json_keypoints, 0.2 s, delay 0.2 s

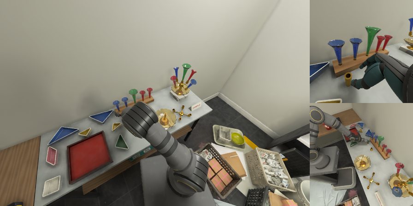R 535 278 83, 32 51 -80, 83 -56 -2, 24, tips 13 14 104, 13 65 105, 5 36 62. Camera 36 183 769, 63 -16 -76, -21 -98 3
{"arm": {"points": [496.5, 217.3, 179.0, 516.7, 290.7, 83.6, 553.4, 266.0, 82.7], "thumb": [12.9, 13.7, 104.4], "index": [12.7, 64.9, 105.5], "middle": [4.8, 36.3, 62.2]}}

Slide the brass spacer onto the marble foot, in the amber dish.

{"arm": {"points": [505.3, 224.1, 172.8, 519.8, 294.6, 74.3, 557.9, 272.6, 74.0], "thumb": [12.9, 14.5, 104.4], "index": [11.9, 64.6, 105.4]}}
